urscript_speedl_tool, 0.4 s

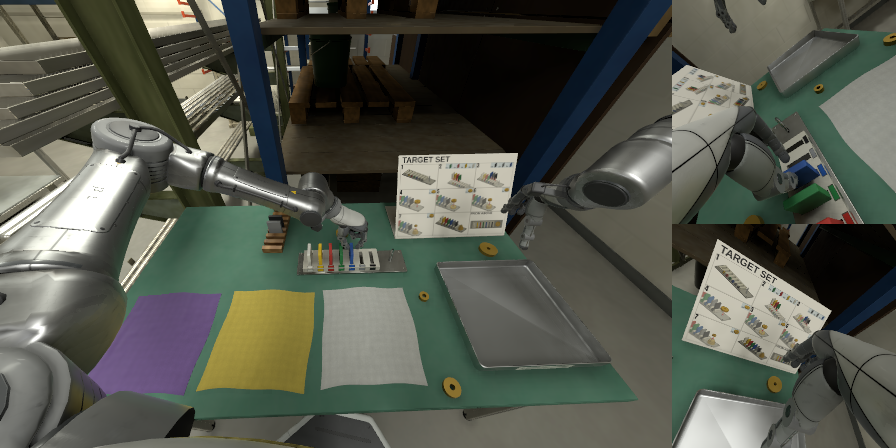R 433 382 387, 0 100 0, 31 0 95, 104, tips 9 -10 133, 25 112 135, 7 113 135, -11 113 131. L 51 543 459, 1 100 0, -100 1 -6, 7, tips 16 -34 134, 17 -67 136, 7 -47 78, -11 -44 70. Base. Head 10 44. Camera 635, 0 70 72, 100 0 0

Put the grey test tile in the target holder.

speedl(in_tool([0.000, 0.000, 0.000, 0.00, 0.00, 0.00]), a=5) # right
rq_move(0) # right
set_thumb([0.000, 0.000, 0.000]) # right
set_index([0.000, 0.000, 0.000]) # right
set_middle([0.000, 0.000, 0.000]) # right
set_ring([0.000, 0.000, 0.000]) # right
speedl(in_tool([-0.002, 0.000, -0.025, 0.00, 0.00, 0.00]), a=5) # left
rq_move(237) # left
set_thumb([0.000, 0.000, 0.000]) # left
set_index([0.000, 0.000, 0.000]) # left
set_middle([-0.002, 0.001, 0.006]) # left
set_ring([0.000, 0.000, 0.002]) # left
set_base([0.000, 0.000, 0.000])
set_head([0.00, 0.00])
